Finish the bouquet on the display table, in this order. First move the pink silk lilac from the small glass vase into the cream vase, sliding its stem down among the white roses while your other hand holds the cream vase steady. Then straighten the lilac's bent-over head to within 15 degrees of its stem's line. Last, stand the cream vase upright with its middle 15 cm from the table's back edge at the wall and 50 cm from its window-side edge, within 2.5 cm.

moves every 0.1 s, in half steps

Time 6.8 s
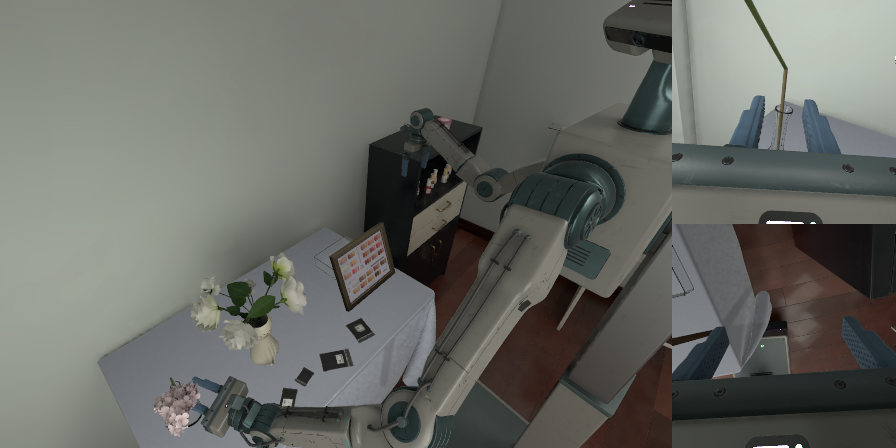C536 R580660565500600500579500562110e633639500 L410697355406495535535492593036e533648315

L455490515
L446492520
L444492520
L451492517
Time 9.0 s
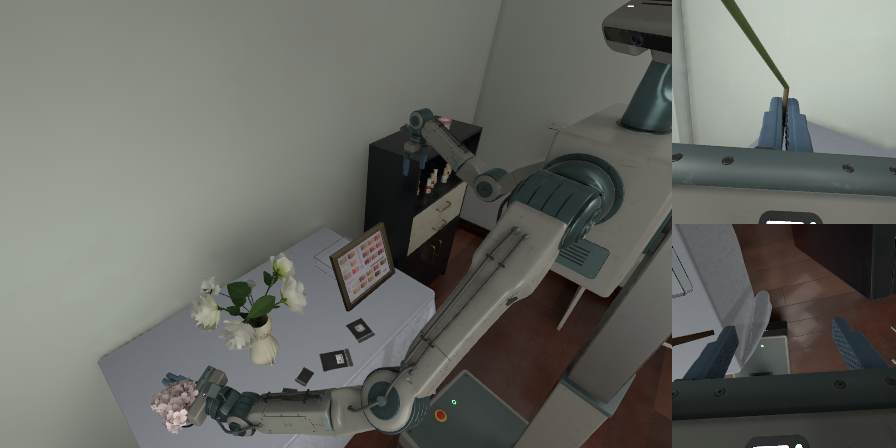C536 R580660566500600500579500562080e633639500 L398690358406495534534492594003e526646324

R504496498500500500460 L515374486
R504496498500500502464 L517364486
L517360488500502500500
L517358490
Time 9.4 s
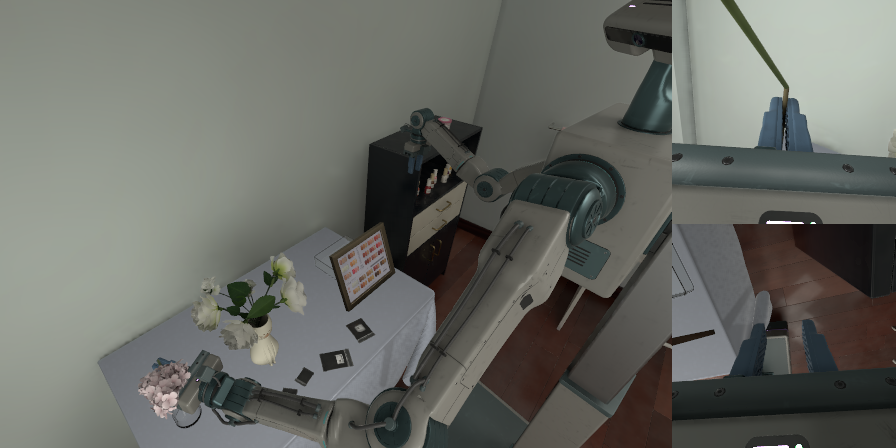C536 R580660565500600500579500562034e633639500 L400669355406494534534492594003e525633305

R502498502500500500500 L516354498498508504500
L516350514495514511500
L517358550490528523500
L523372588485542534500
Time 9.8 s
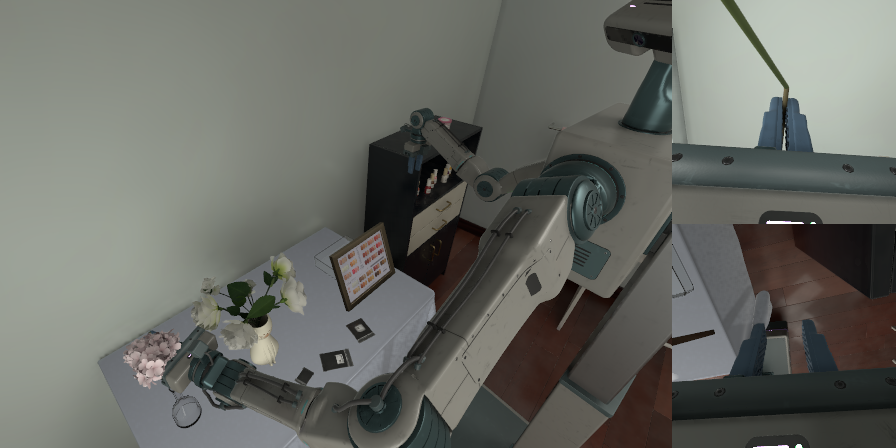C536 R580660565500600500579500562034e633639500 L402647359410489543543498590003e518607294

L530388614482550542500
L537398625479554546500
L547410626477556549500
R504498498 L555420627475554551500
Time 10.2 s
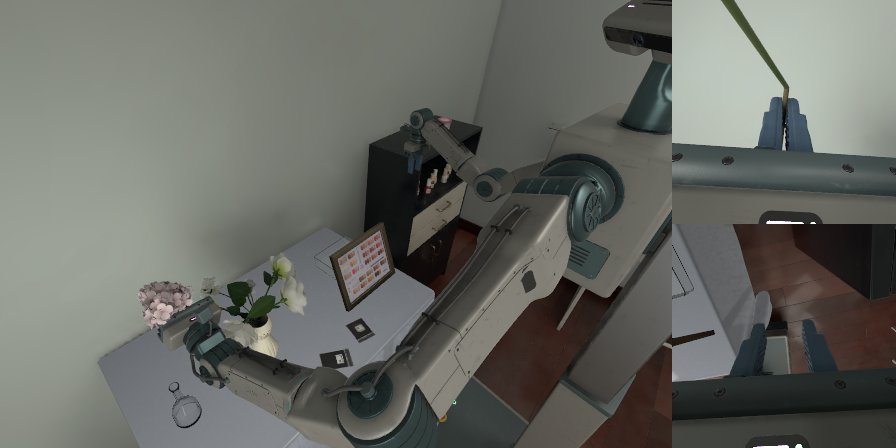C536 R580660566500600500579500562034e633639500 L407632378430476568564520574003e515604297

L561430626475554553500
L566440630475552553500
L570452634473552553500
R500498500 L573466639473552551500
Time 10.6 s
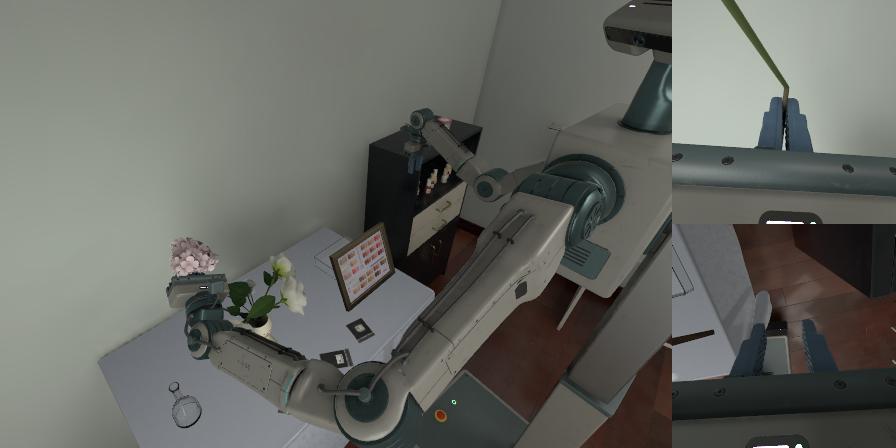C536 R580660565500600500579500562034e633639500 L417623398460470587572548550003e514614303

R487496495501492506500 L578480649471552547500
R471494489499484512500 L582494656468554543500
R444492480500470524500 L587510664466554538500
R421490470499458532500 L589524666465554532500
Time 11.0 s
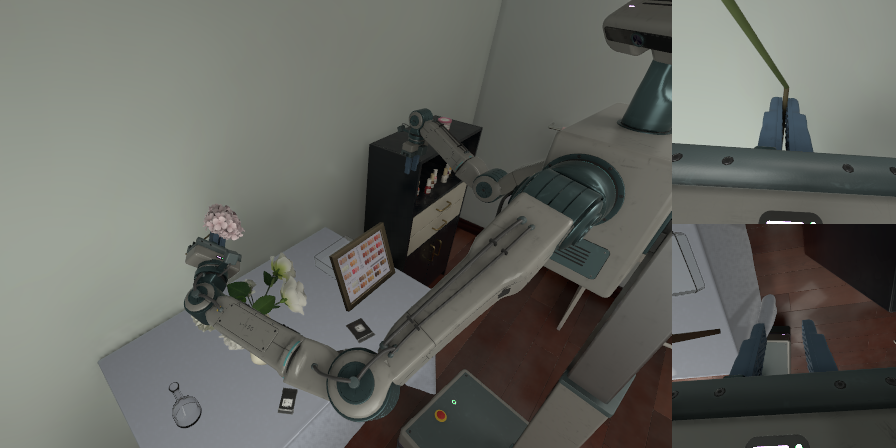C536 R575660564493600500572506569034e632639499 L429622422494479598568570520003e511627319

R404486462498448538500 L591536665462554524500
R397484454496442543500 L593546663462552518500
R394480447496440543500 L597556659461550510500
R395476438496438543500 L602562652460548504500
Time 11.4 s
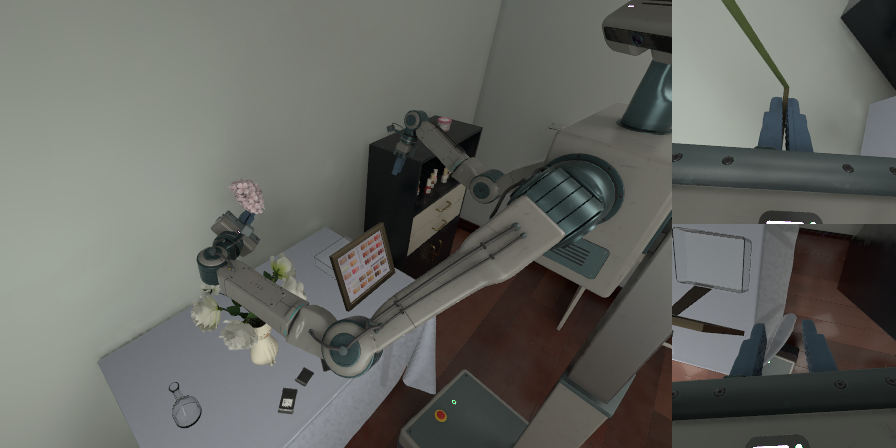C536 R558658557473596492545520587034e628639496 L443630448523498597562577487003e508636343

R398472430494438543500 L608568646460546500500
R404468423494438541500 L611570637460542498500
R409464419492438541500 L616574631461540496500
R413458416492436541500 L619576624463538494500
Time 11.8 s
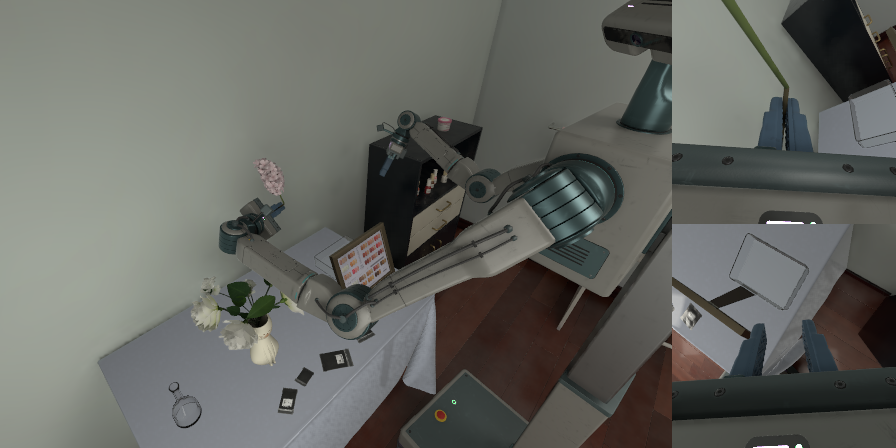C536 R543653545457588477508529595034e624637494 L460641470544517588557570458003e510641367

R417454416492436541500 L623578620465536494500
R423452415494436541500 L627578616465534494500
R425452413494438541500 L632578609465532496500
R429450415494438541500 L637576604467530495500
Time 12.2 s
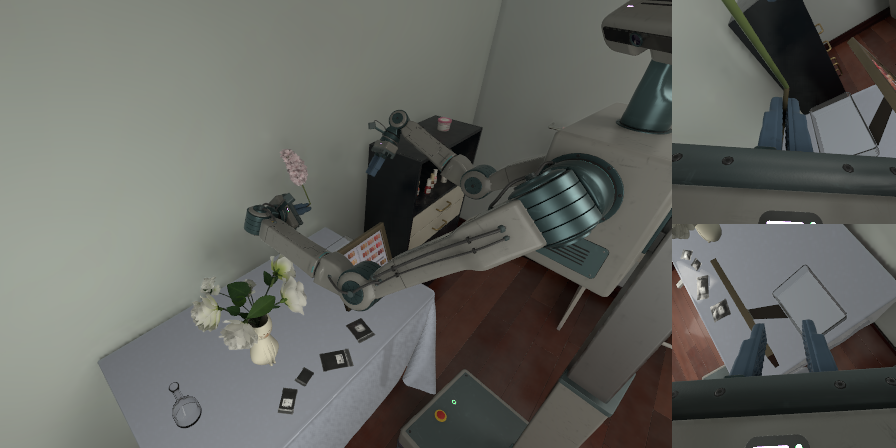C536 R530647532451576458469529591034e618632492 L479654488560530574550558436003e516644388

R431448413492438543500 L641574598469528495500
R433450412492438543500 L644570594470528497500
R433454412494440543500 L637562584472526497500
R433460412494446541500 L628554571474522499500
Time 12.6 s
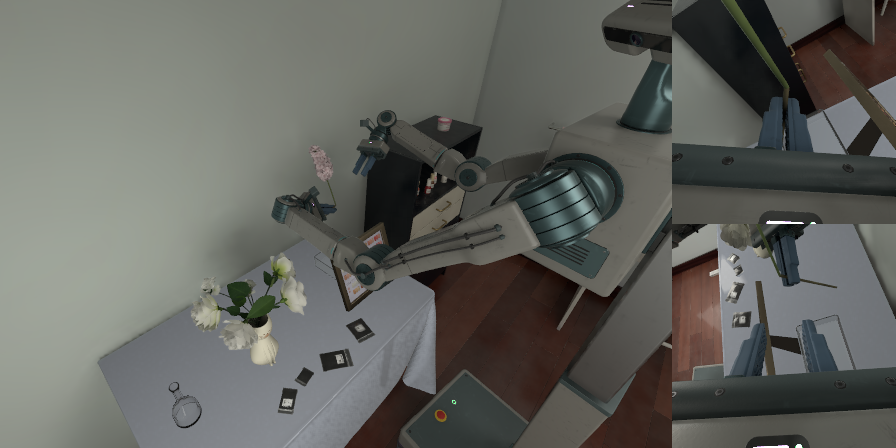C536 R518640519452563439435521573034e611625492 L500666502571539559540546421003e526645405

R444472423495456533500 L602542554480518500500
R457484438496468524500 L578528538486514499500
R476492460 L548514521492508501500
R490496477
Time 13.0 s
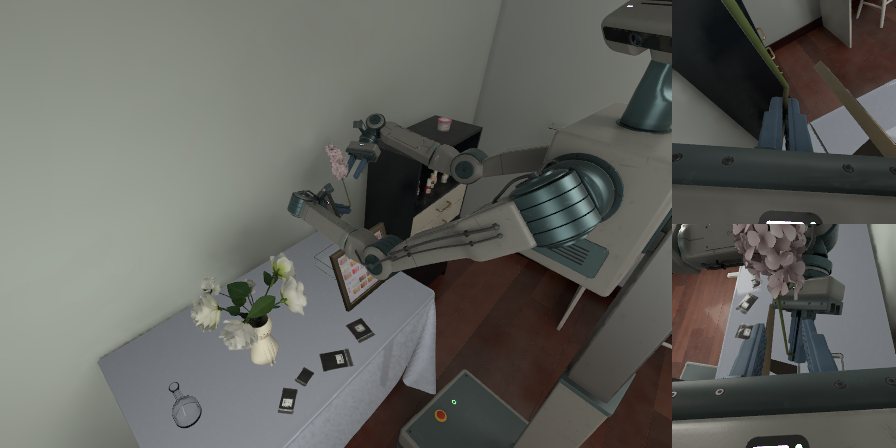C536 R511637510456556430422513561034e606618491 L512671509575543550534539415003e532645413

L512500503
hold
hold
hold
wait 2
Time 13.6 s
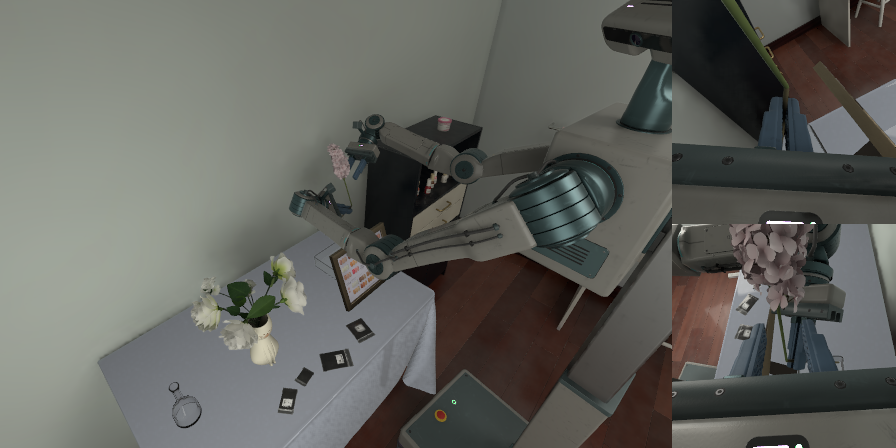C536 R511638509456556430421513560034e605617490 L513671509575544550534539414003e533645414

R506496497
R508494497
hold
hold
hold
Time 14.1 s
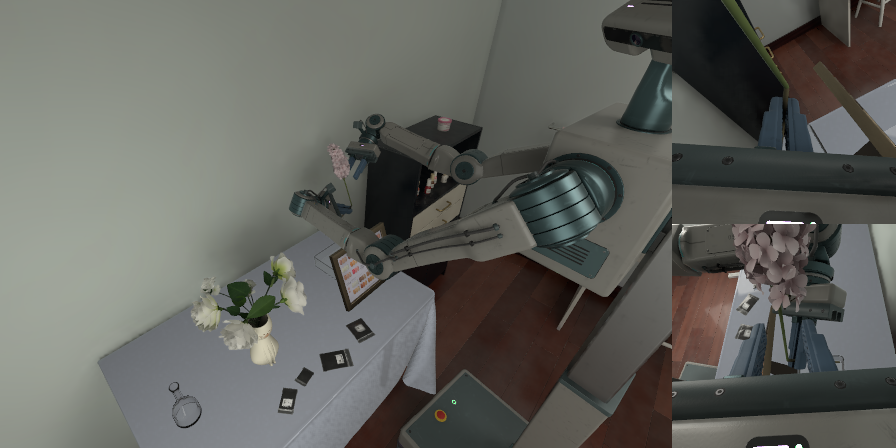C536 R511637509456556430421513560034e606618490 L513671509575544550534539414003e533645414

R501502488500498502500
R496510476
R488520463
R481526456500500502500
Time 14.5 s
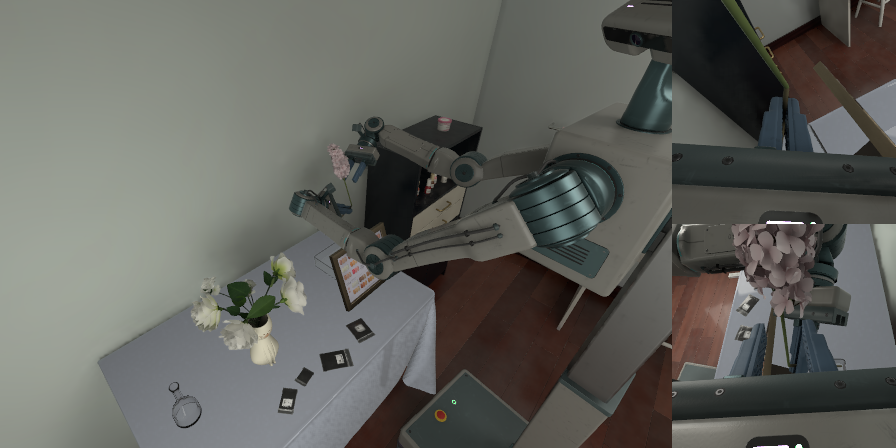C536 R510639506456556430421512560034e605619488 L513671509575544550534539414003e533645414

R481526454
R482524460500500502500
hold
R497506486
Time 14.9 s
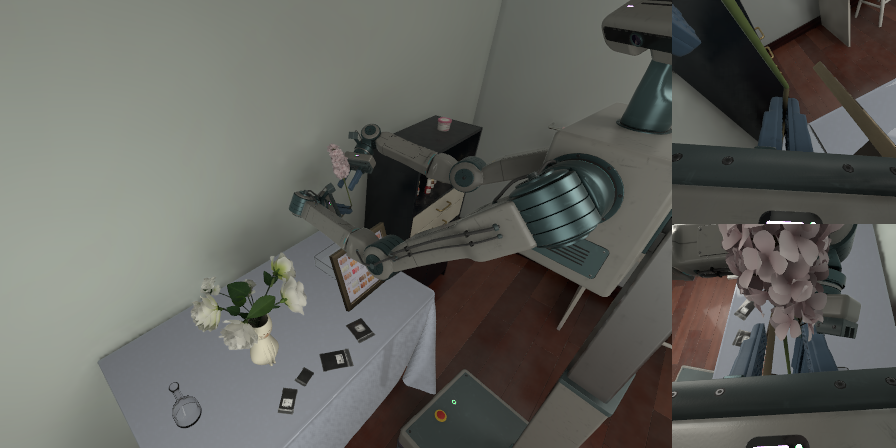C536 R506643500455556430421512560034e604621484 L513671509575544550534539414003e533645414

hold
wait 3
R504496498500500500466
hold
hold
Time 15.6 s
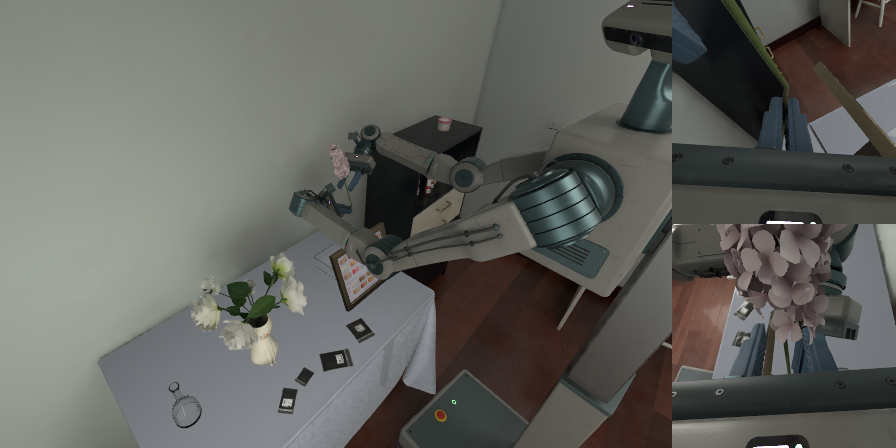C536 R506644500455556430421512560034e604621484 L513671509575544550534539414003e533645414

hold
hold
hold
hold
L502498500500500500500
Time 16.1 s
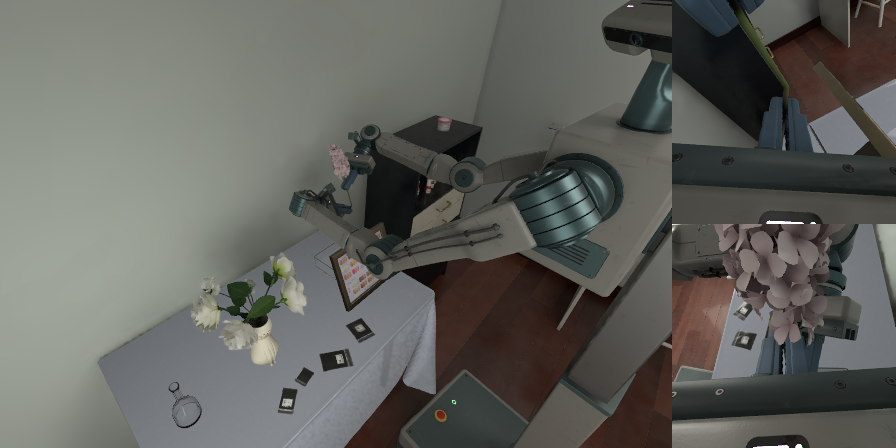C536 R506644500455556430421511560003e603621484 L513671509575544550534539414003e533645414

hold
R506498499500500500500
hold
R506496497
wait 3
L502496498498500500540
L502496498498500500540
L502496500500500500540
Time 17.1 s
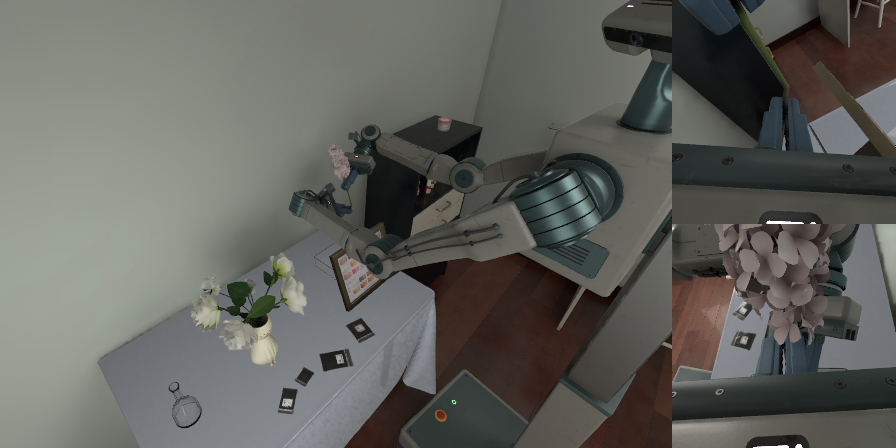C536 R506644500455555430421511560003e604622484 L513671509575544549534539414003e533645414

L504498500500500500540
L504498500500500500540
R504496500 L504496498500500500540
L504496498500500500537
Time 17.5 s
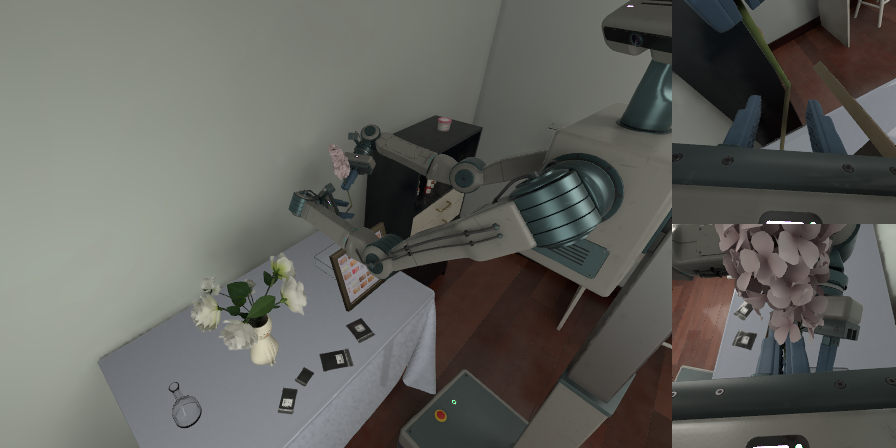C536 R506644500455556430421512560003e604622484 L513671509575544549534539414043e533645414

hold
hold
hold
hold
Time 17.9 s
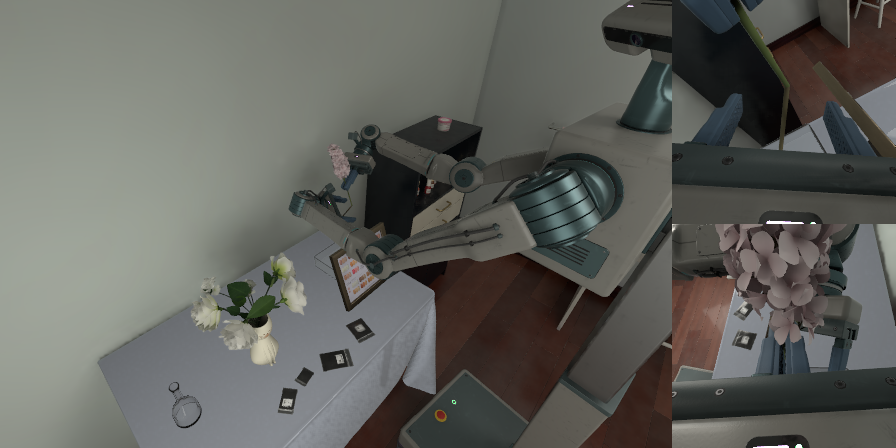C536 R506644500455556430421512560003e604621484 L513671509575544550534539414079e533645414

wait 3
L498494496
L485486488
L467474473
L445460455500498500500
